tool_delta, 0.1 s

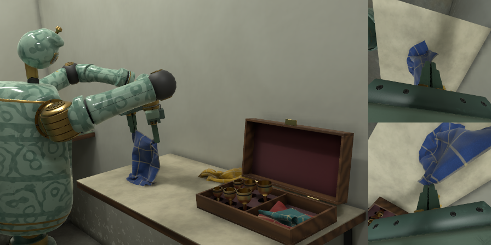R -138 413 1653, 8 100 4, -14 -2 99, 1. L -239 396 1784, 6 100 4, 79 -7 61, 2. Base. Camera 586, -2 21 98, 100 8 0

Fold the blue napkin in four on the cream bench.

R490507512500500500499 L501512512500500500498 B500500500
